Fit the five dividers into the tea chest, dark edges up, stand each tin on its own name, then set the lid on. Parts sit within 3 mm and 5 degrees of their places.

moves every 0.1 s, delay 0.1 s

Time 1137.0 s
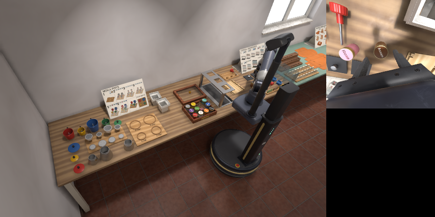C546 R772859705500600500446500416071e751734657

R499507500
R498514499
R498520499
R499522500
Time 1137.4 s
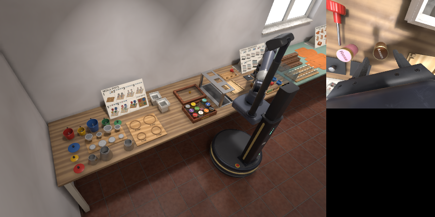C546 R771862705500600499446499416071e752736659

R499518500
R499511500
R500505499
hold
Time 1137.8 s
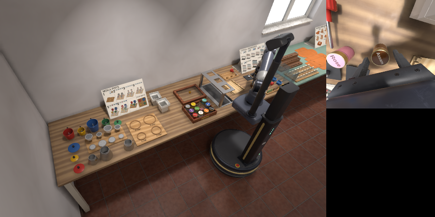C546 R771870706500600500446500416071e753742662

hold
hold
R499499500500501500460
R499499500500501500460
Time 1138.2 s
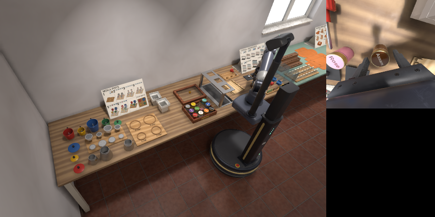C546 R771871705500600500445500416065e753742662

R500499499500500500460
R500500499500500500460
R500500499500500500460
R500500500500500500490
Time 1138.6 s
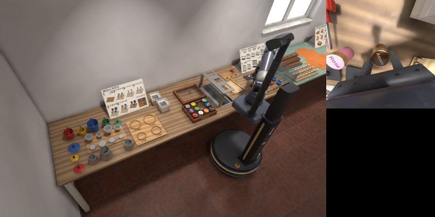C546 R771871705500600499445499416048e753742662

R500495500501500500490
R500486499501500500490
R500473499
R500460499
R499455499
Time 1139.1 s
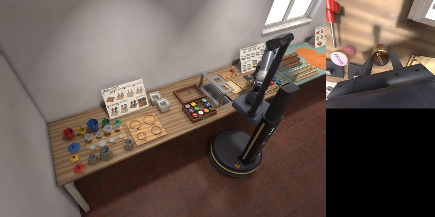C546 R771863706500600500445500416048e751734658

R499458499
R500467499
R500478500
R500487500
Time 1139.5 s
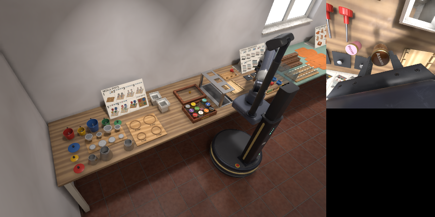C546 R771846705500600500445500416048e748726652

hold
hold
hold
R499491499
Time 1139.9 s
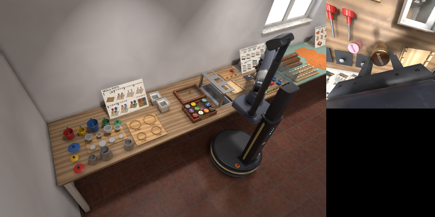C546 R771844705500600500445500416048e748725651

R498481498
R495467496
R489458493499499500500
R478456488
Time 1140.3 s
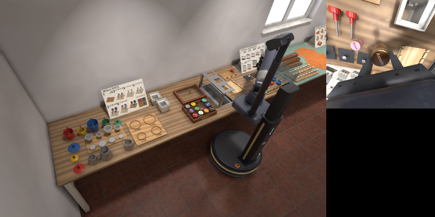C546 R769831704500600500446500416048e744718645

R467460483500499500500
R458468478500498500500
R452479475
R448488473500498501500
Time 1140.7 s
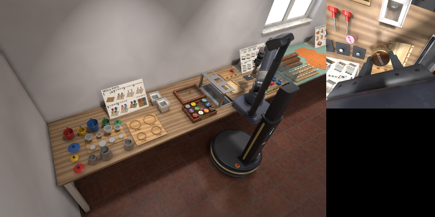C546 R751818695501600500448500415048e733706632

R448494473500497501500
R449497473
R448497473499498500500
R447497472499497501500
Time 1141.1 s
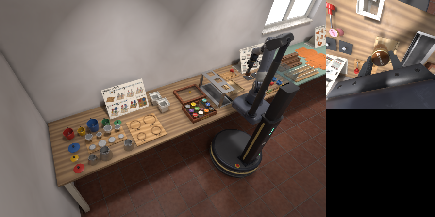C546 R731816685500600500450500413048e726702624

R447497472500498501500
R447497472500498501500
R447497472500498501500
R447497473500498501500
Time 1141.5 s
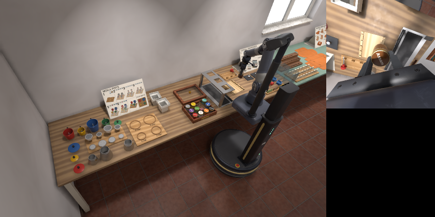C546 R705814672501600500453500411048e716698612

R446496473499497501500
R447497473499497501500
R447497472
R448497473500498501500
